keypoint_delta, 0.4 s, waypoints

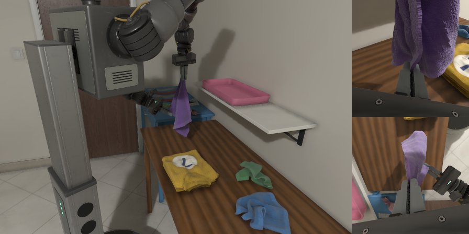R 43 257 1165, 1 99 15, -90 8 -44, 3. L -24 478 1219, 90 38 -23, -33 24 -91, 3. Base. Camera 699, 0 38 93, 100 -1 0

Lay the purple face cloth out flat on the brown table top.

R500502500504499503496500499 L500497506496505494500502502 B500500500
